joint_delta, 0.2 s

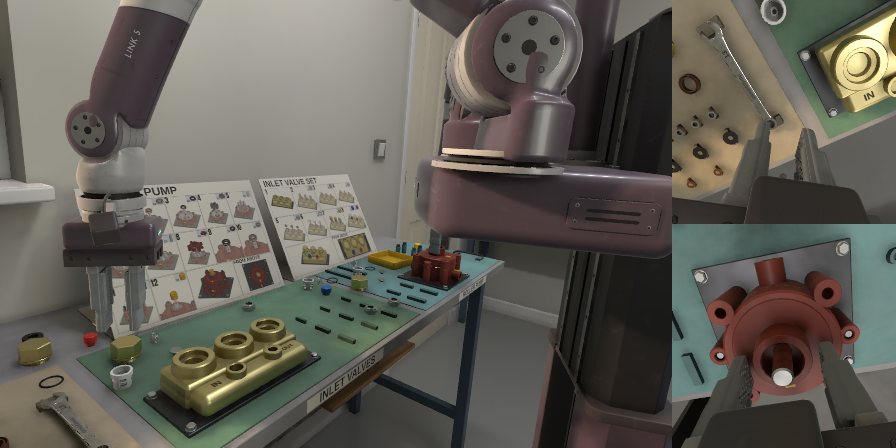R joints 81 22 72 68 1 17 -60, 112 -517 94, 0 -1 -100, -38 -93 0, 58. L joints 12 46 22 86 0 26 -73, 476 273 153, 0 0 -100, -88 -47 0, 24. Torso joints 886. Base. Camera 106 650 378, 26 -95 -20, -96 -27 5

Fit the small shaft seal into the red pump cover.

R499483500513500504501500 L500500500500500500499500
